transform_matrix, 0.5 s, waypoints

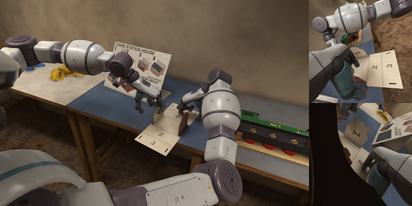R 863 -212 18, 1 -9 -100, -3 100 -9, 39, tips 22 17 145, 22 99 146, 8 54 93. L 691 -73 99, 3 -4 -100, -43 90 -5, 39, tips 22 -17 145, 22 -99 146, 8 -54 93. Base. Camera 103 -441 615, 71 42 -56, 52 -85 2
right matrix: -1.000 -0.031 0.007 0.863 -0.031 0.996 -0.088 -0.212 -0.004 -0.088 -0.996 0.018; gripper: 0.039; thumb: 0.022 0.017 0.145; index: 0.022 0.099 0.146; middle: 0.008 0.054 0.093
left matrix: -0.904 -0.426 0.033 0.691 -0.427 0.903 -0.040 -0.073 -0.013 -0.051 -0.999 0.099; gripper: 0.039; thumb: 0.022 -0.017 0.145; index: 0.022 -0.099 0.146; middle: 0.008 -0.054 0.093
base: 0.000 0.000 0.000

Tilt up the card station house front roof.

right matrix: -0.999 -0.032 0.004 0.863 -0.033 0.994 -0.108 -0.212 -0.001 -0.108 -0.994 0.009; gripper: 0.043; index: 0.021 0.105 0.148
left matrix: -0.688 -0.719 0.098 0.644 -0.725 0.685 -0.067 -0.099 -0.019 -0.117 -0.993 0.081; thumb: 0.022 -0.017 0.146; index: 0.022 -0.100 0.146
